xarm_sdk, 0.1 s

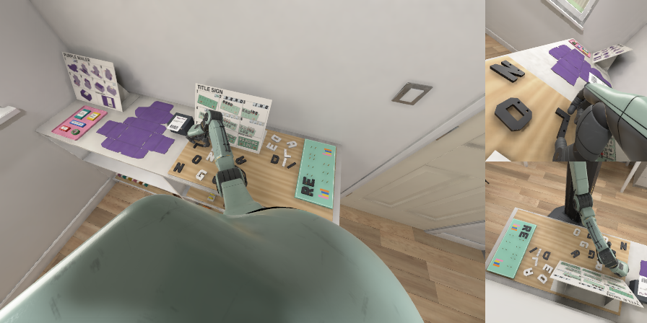R 368 629 19, 0 0 -100, -34 94 0, 35, tips 20 19 135, 20 94 137, 8 53 89, -13 48 80. Base. Head 41 58. Camera 82 45 791, 40 34 -85, 65 -76 0
arm.set_servo_cartesian([368.1, 628.8, 18.5, 180.0, -0.3, -159.9])
arm.set_gripper_position(261)
arm.move_thumb(20.5, 18.6, 135.3)
arm.move_index(20.4, 93.5, 136.5)
arm.move_middle(7.8, 52.6, 89.4)
arm.move_ring(-13.5, 48.5, 79.8)
base.move(0.0, 0.0, 0.0)
head.move(40.6, 58.4)

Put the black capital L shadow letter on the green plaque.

arm.set_servo_cartesian([368.1, 628.9, 17.3, 180.0, -0.2, -159.9])
arm.set_gripper_position(243)
arm.move_thumb(21.5, 21.6, 131.3)
arm.move_index(21.4, 91.5, 132.6)
arm.move_middle(7.8, 52.7, 88.8)
arm.move_ring(-13.5, 48.6, 79.3)
base.move(0.3, 0.0, 0.0)
